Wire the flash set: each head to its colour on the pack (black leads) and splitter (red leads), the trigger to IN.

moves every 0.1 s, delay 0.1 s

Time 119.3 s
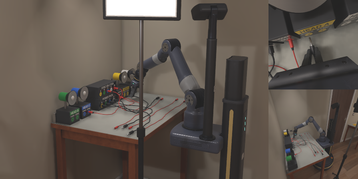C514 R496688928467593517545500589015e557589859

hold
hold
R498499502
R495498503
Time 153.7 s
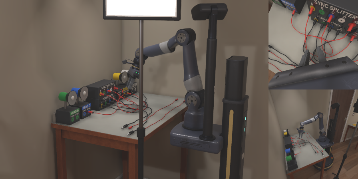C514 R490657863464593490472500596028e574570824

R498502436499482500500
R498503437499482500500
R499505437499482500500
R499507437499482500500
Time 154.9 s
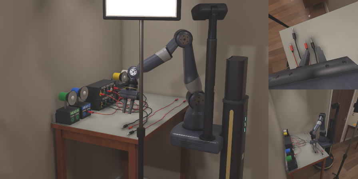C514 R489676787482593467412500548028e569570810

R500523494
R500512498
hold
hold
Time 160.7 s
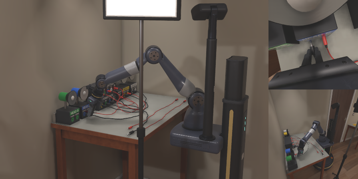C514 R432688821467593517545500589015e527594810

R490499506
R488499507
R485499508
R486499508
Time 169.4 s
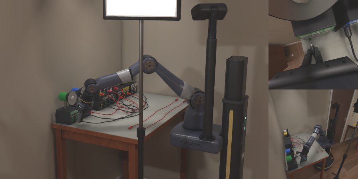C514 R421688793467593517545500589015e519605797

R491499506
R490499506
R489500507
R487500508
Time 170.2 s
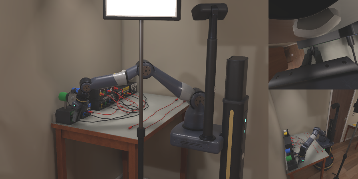C514 R414688796469594516546500589014e514612798

R496500504
R501500501
R502500501
R502499501
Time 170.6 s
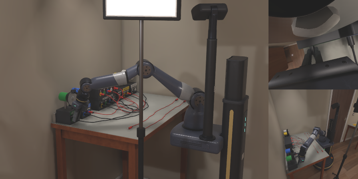C514 R414688796468593516545500589014e514611798

R502499502501500501500
hold
R501499500500500500500
hold
hold
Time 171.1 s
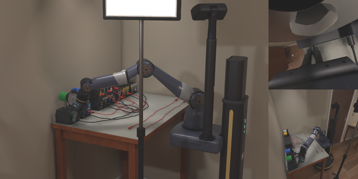C514 R414688796467593516546500589014e515610798

hold
R501499500
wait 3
R501499500500500500510
R501499500500500500507
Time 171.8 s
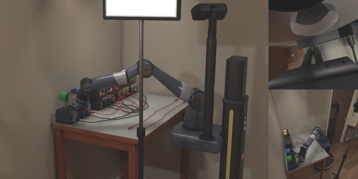C514 R414688796467593517546500589014e515611798

R501499500500500500510
R503493500500500501500
R507486500
R515479498501498501500
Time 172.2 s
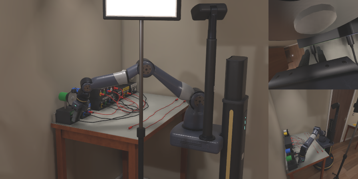C514 R415686796467593517546500589028e515610798

R525479495501496500500
R533480492500491499500
R536485492500484499500
R538489492500478499500
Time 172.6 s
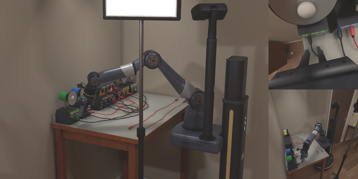C514 R424679794466593515539500592028e524598798

R540493491500475498500
R541495491501474498500
R540496491501474499500
R541497491500473499500
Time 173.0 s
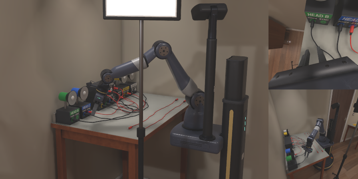C514 R443675789464593501499498600028e538585801

R541498491500473498500
R541500491500473498500
R541501491500474498500
R542501492501473498500
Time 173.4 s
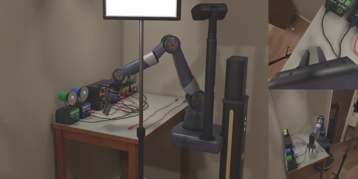C514 R461675785468594487459499591028e550577804

R542502492501473499500
R542503492500473499500
R542505492500474498500
R540508493501477498500
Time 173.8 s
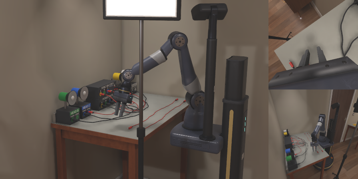C514 R479676781477595477426499568028e561573805

R538512493501481499500
R530515495500488499500
R519516497500494499500
R509512499
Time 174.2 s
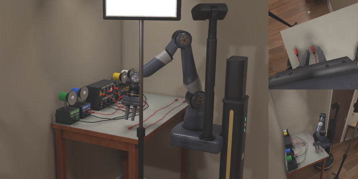C514 R494682778485595473412500548028e566571806

R503505500
R501501501
hold
R500499501500500500491
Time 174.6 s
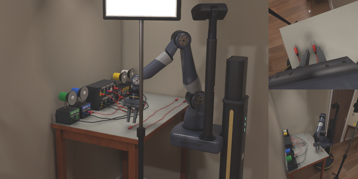C514 R495684778486595473412500547028e565571805

R499503500500501500500
R498509500
R498514500499501501500
R498515500499502501500
R500513500
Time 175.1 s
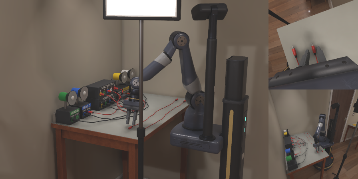C514 R494687778485595473412500548028e562572805

R501510501
R500505501
R500503501500500500481
hold
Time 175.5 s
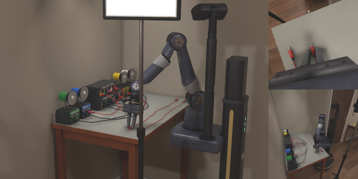C514 R494692778484595473413500549019e559574804

hold
hold
hold
R500496501
R500487501
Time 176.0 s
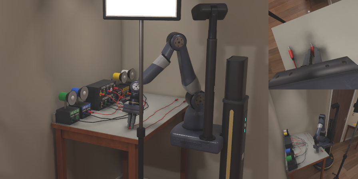C514 R494692778485595473413500549010e559574804

R500474504500504500500
R499464509500510500500
R497457519500516500500
R496455531500520500500
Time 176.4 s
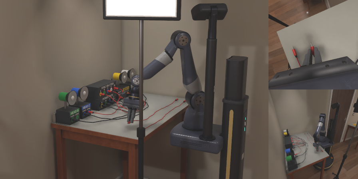C514 R493682779482595474417500556010e567571806

R495458543500523500500
R493465551500524500500
R491473558500525500500
R491481562500525500500
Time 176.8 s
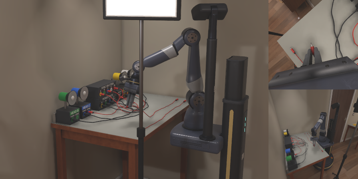C514 R491665797475595481440500580010e580568810

R491487564500525500500
R491491564501524500500
R491495566501524500500
R492498566500525500500
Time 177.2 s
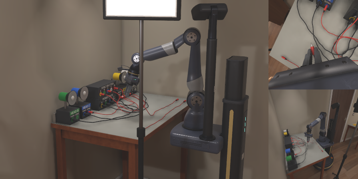C514 R487658824470595491473501596010e581568813

R492500566500525499500
R491501565501524499500
R491501565501524500500
R491502567501525501500
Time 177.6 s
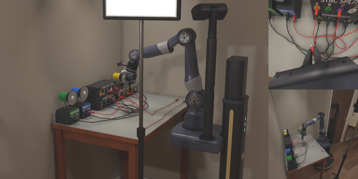C514 R484657849469595501506501600010e573569819

R490505564501521500500
R489509560500517500500
R486516548500511500500
R483524530501505500500
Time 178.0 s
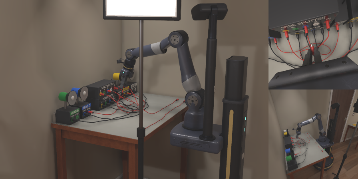C514 R480658877472595511538501592010e563574829

R482522516501502500500
R484512510
R489505506
hold
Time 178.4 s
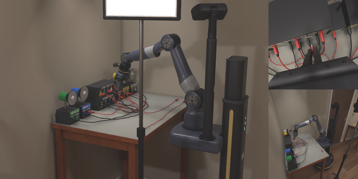C514 R472667890473595514546500589010e553580837

hold
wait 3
R501499499
hold
hold
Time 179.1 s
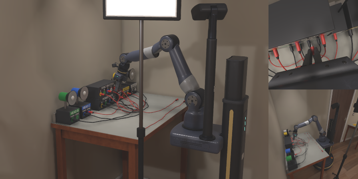C514 R471667890473595514546500589010e552580837

hold
R499499500
R496498501
R496498501
R497499502
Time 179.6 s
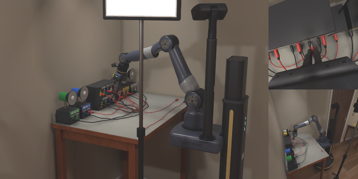C514 R470667891473595514546500589010e551581837

R496500502
R495500503
R493499504
R491499505
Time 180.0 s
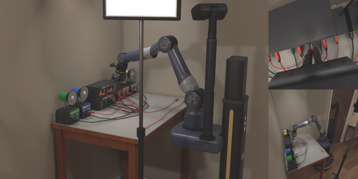C514 R468667892473595514546500589010e550582838

R489499506
R489499506
R491499505
hold
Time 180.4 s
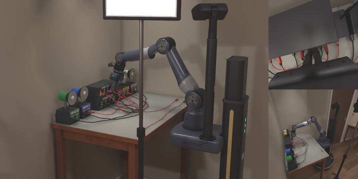C514 R465667893475596513546500589010e547585840

R498500502
R503500499
hold
R503499499
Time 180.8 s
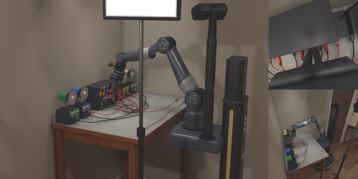C514 R465667893472595514546500589010e548584840

R503499499
hold
R501499500500500500500
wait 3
R502499500500500500510
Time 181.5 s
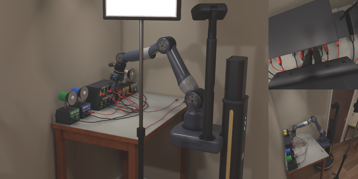C514 R465667893472595514546500589010e548584839

R502499500500500500507
hold
hold
R501499499500500500511
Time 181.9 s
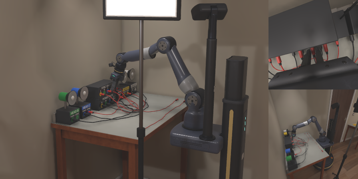C514 R465667893472595514546500589017e548584839

R507496497
R515492496
R528490497500502500500
R539490500500505500500
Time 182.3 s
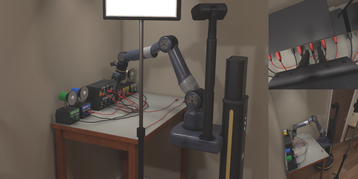C514 R469665892472595514546500589028e550582838

R547493504500511500500
R552497509501518500500
R556500513501524500500
R556503515501526500500
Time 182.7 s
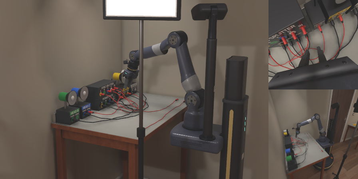C514 R491663894476595521564500577028e563574833

R556505517501527500500
R555506519501528500500
R555507520501528500500
R555508519501527500500
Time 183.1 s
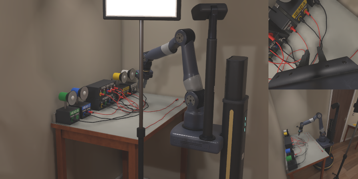C514 R515665902486594530589500545028e574571829

R555509519501527500500
R553509519502527500500
R554511520502527499500
R553512519501527499500
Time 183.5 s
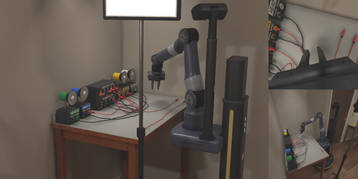C514 R539669910498594535600500505028e579570829

R553514519501528500500
R552515518501527500500
R548517517501523500500
R541519514501518500500
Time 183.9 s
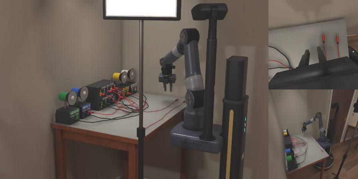C514 R562676918513593534594500465028e581571834

R528519510501511499500
R516518506
R507512503500501500500
hold
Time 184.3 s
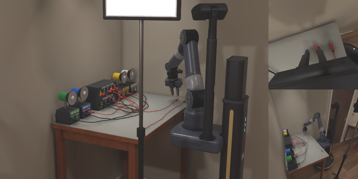C514 R573684922518593533588500452028e581573841

R500500500
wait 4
R498500500
hold
hold
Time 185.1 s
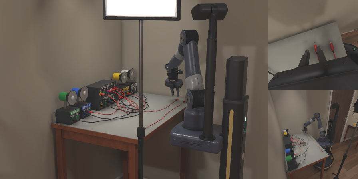C514 R573684922517593533588500452028e581573842

hold
R505504498500501500491
R509509498
R507514498500501499500
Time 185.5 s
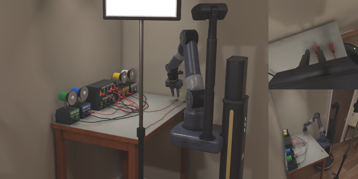C514 R574686922518593532587500451022e581574843

R503515499
R501512499
R501509499
hold
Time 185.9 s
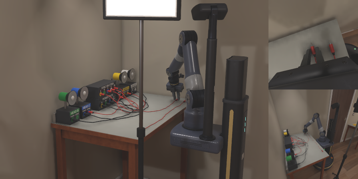C514 R575692921519593532587500451019e581575846

R501501500500500500481
hold
R500500500
hold
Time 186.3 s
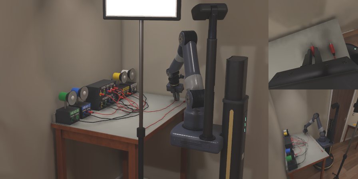C514 R576692921519593532587500451011e580575847

R500499500
R499492500
R498483501501498500500
R493476505501494500500
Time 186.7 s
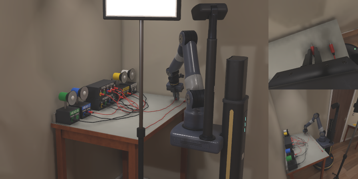C514 R575690922519593533587500451010e581575846

R487472510500489499500
R480473515500482499500
R475478519500476499500
R472484522501474498500
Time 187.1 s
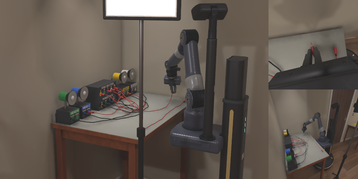C514 R570680926514592536594499467010e581573841

R470488524501474498500
R469492524500474499500
R469495523500474499500
R468497523501474499500
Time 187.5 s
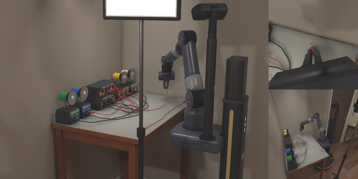C514 R555674937499592539599496511010e579575845

R468498523501473499500
R469500523501473499500
R469501522501474499500
R469501522501474498500
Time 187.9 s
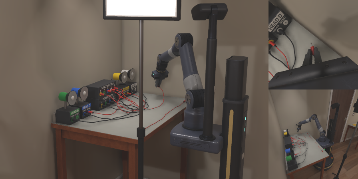C514 R541674948485592536587495549010e575580854

R469502522501474498500
R469504522501474499500
R470506521501475499500
R472510519501480499500
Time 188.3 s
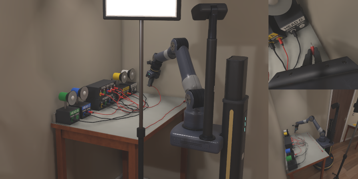C514 R527676958475592529561492579010e570588865

R473516517501485499500
R478521513500492500500
R482524510
R485517508
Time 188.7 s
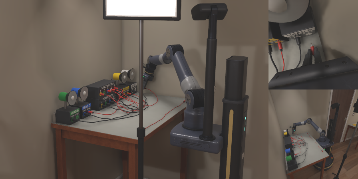C514 R516684965471593524545492589010e564600876

R487507506
R493501503501500500500
hold
hold
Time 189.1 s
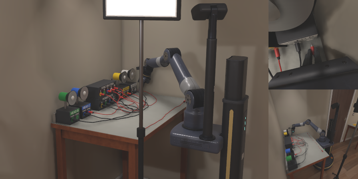C514 R511688967471592524545491589010e561606879

hold
hold
R501498499
hold
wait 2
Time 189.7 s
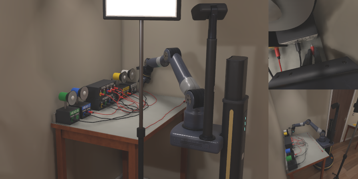C514 R512687967471592524545491589010e561606879

R498499501
R495499502
R493499502
R493499503
R492499504
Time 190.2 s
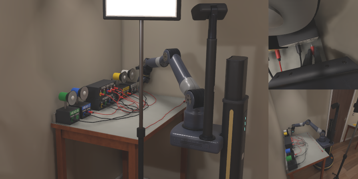C514 R510687968471592524545491589010e560607879

R490498505
R488499506
R488499506
R489499506
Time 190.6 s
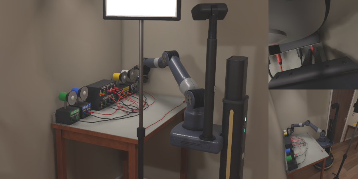C514 R507687969472593523545492589010e558611881

R493499504
R498499501
R502499499
R503499498
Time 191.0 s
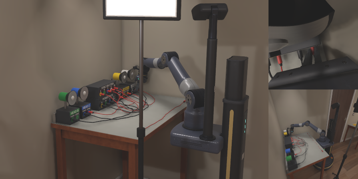C514 R506687970472593523545491589010e557612881

hold
hold
R502499498500500500510
R502499498500500500507
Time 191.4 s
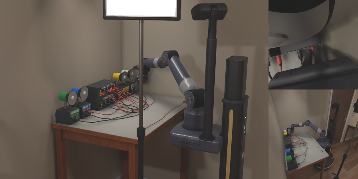C514 R506687970471592525545491589010e558610881

R501498499
hold
R501498499500500500511
R503491497
